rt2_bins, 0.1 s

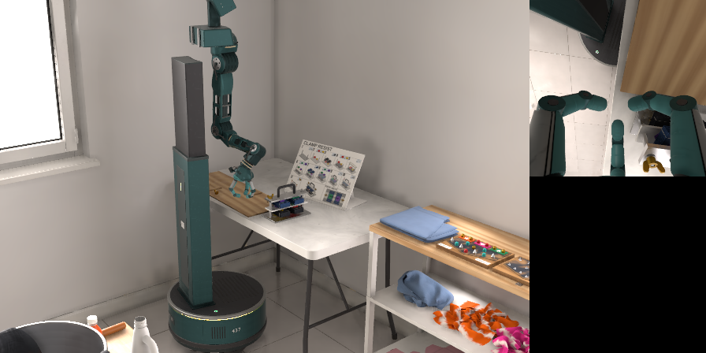R 82 -196 105, 0 0 -100, 98 -18 0, 34, tips 0 -26 136, 21 12 137, -22 13 136. Base. Camera -1180 -3129 1288, 40 86 -32, 90 -43 0

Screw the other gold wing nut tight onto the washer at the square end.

0 142 135 128 128 128 129 196 128 128 128 128 128 128 128 128 128 128 128 128
